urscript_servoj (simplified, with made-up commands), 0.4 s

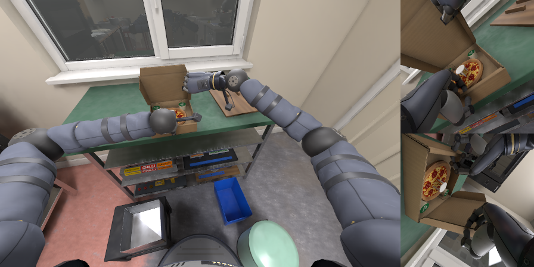R joints 74 24 -62 82 90 -33 -105, 694 48 180, 89 40 -22, -43 90 -10, 0, tips 18 37 106, 20 51 108, 6 45 63, -10 43 56, -22 42 50. L joints 78 36 -83 117 33 -94 89, 558 119 30, 20 4 -98, -95 -21 -21, 1, tips 18 -34 106, 19 -56 108, 6 -45 63, -10 -43 56, -22 -42 51. Torso joints 581. Base. Head 0 46. Camera 131 0 444, 70 0 -72, 0 -100 0
right: servoj([1.2966, 0.4167, -1.0894, 1.4342, 1.5783, -0.5807, -1.8333])
right: rq_move(255)
right: set_thumb([0.018, 0.037, 0.106])
right: set_index([0.020, 0.051, 0.108])
right: set_middle([0.006, 0.045, 0.063])
right: set_ring([-0.010, 0.043, 0.056])
right: set_little([-0.022, 0.042, 0.050])
left: servoj([1.3697, 0.6353, -1.4486, 2.0464, 0.5702, -1.6485, 1.5467])
left: rq_move(253)
left: set_thumb([0.018, -0.034, 0.106])
left: set_index([0.019, -0.056, 0.108])
left: set_middle([0.006, -0.045, 0.063])
left: set_ring([-0.010, -0.043, 0.056])
left: set_little([-0.022, -0.042, 0.051])
set_torso([0.581])
set_base([0.000, 0.000, 0.0000])
set_head([-0.0002, 0.7999])

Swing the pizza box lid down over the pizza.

right: servoj([1.2965, 0.4166, -1.0896, 1.4337, 1.5775, -0.5802, -1.8326])
right: rq_move(254)
right: set_thumb([0.019, 0.047, 0.100])
right: set_index([0.021, 0.041, 0.101])
right: set_middle([0.006, 0.044, 0.063])
right: set_little([-0.021, 0.042, 0.050])
left: servoj([1.3689, 0.6356, -1.4500, 2.0476, 0.5662, -1.6470, 1.5480])
left: rq_move(255)
left: set_thumb([0.020, -0.042, 0.103])
left: set_index([0.020, -0.048, 0.103])
left: set_little([-0.021, -0.041, 0.052])
set_base([0.000, 0.000, -0.0001])
